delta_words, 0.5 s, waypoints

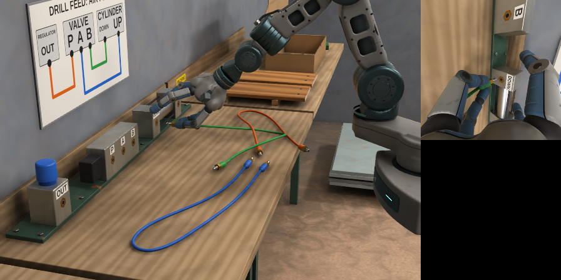R -91 515 1537, -71 68 15, -32 -51 80, 86, tips 0 -17 156, 88 0 158, 0 88 158, -17 0 156. Base. Camera 1445, 0 35 94, 100 1 0

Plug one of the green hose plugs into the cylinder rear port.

R left 14 down 4 away 12 tipaway 1 cw 4 close 15t500528482i500500500m500500500r543500463 B500500500
